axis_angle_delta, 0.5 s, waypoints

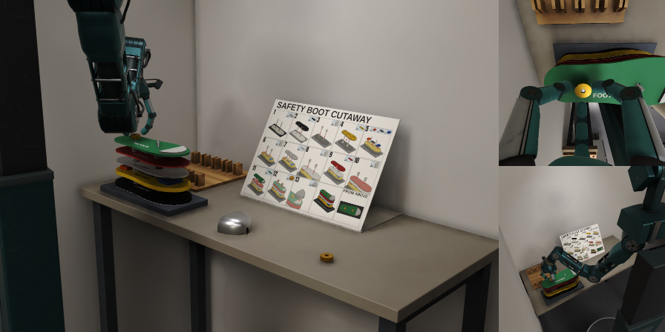R 326 405 251, 0 0 -100, -32 -95 0, 37, tips 0 -27 152, 24 14 152, -23 13 152. Base. Camera -418 -1321 662, 53 80 -27, 84 -55 0

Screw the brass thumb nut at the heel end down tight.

position: 0.0 0.1 8.3; thumb: 0.0 0.0 0.0; index: 0.0 0.0 0.0; middle: 0.0 0.1 0.0
base: 0.0 0.0 0.0
